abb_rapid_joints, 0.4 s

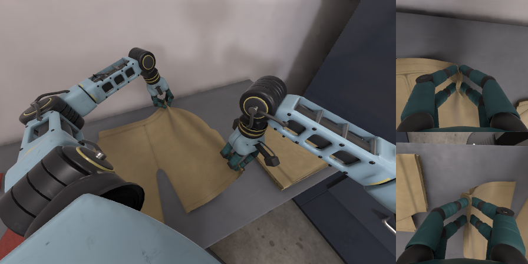R joints 85 -1 -80 90 -96 100 115, 379 97 341, 0 0 -100, -90 44 0, 1, tips 18 4 129, 19 21 129, -19 19 129, -19 3 128. L joints 16 76 -8 90 78 -82 154, 483 511 293, 27 -4 -96, 85 -46 26, 0, tips 19 2 132, 19 -14 130, -19 -16 129, -19 2 131. Torso joints 661. Base. Head 37 49. Camera 116 50 739, 52 40 -75, 60 -80 0
T_ROB_R: MoveAbsJ [84.9,-0.6,-79.7,89.5,-95.6,100.0,115.4], vmax, fine, tool0;
T_ROB_R: g_MoveTo 0.7;
T_ROB_R: Set_thumb [18.1,4.3,128.6];
T_ROB_R: Set_index [18.6,21.2,129.4];
T_ROB_R: Set_middle [-18.6,19.3,129.2];
T_ROB_R: Set_ring [-18.6,3.3,127.9];
T_ROB_L: MoveAbsJ [16.4,75.6,-8.2,89.8,77.7,-82.4,154.3], vmax, fine, tool0;
T_ROB_L: g_MoveTo 0.4;
T_ROB_L: Set_thumb [18.6,2.4,131.7];
T_ROB_L: Set_index [18.6,-14.3,130.2];
T_ROB_L: Set_middle [-18.6,-16.0,129.3];
T_ROB_L: Set_ring [-18.6,2.2,130.9];
Set_torso [661.0];
Set_base [0.0,0.0,0.0];
Set_head [37.2,48.8];

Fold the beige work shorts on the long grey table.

T_ROB_R: MoveAbsJ [90.6,-3.2,-79.4,90.4,-89.2,100.2,121.2], vmax, fine, tool0;
T_ROB_R: g_MoveTo 0.0;
T_ROB_R: Set_thumb [18.6,25.8,111.5];
T_ROB_R: Set_index [18.6,-16.7,108.4];
T_ROB_R: Set_middle [-18.6,-16.7,108.6];
T_ROB_R: Set_ring [-18.6,33.4,100.8];
T_ROB_L: MoveAbsJ [-14.8,73.8,26.4,96.9,79.4,-78.9,151.9], vmax, fine, tool0;
T_ROB_L: g_MoveTo 0.5;
T_ROB_L: Set_thumb [18.6,-26.0,110.8];
T_ROB_L: Set_index [18.6,26.0,102.5];
T_ROB_L: Set_middle [-18.6,20.6,105.5];
T_ROB_L: Set_ring [-18.6,-34.9,98.8];
Set_base [0.1,0.1,0.0];
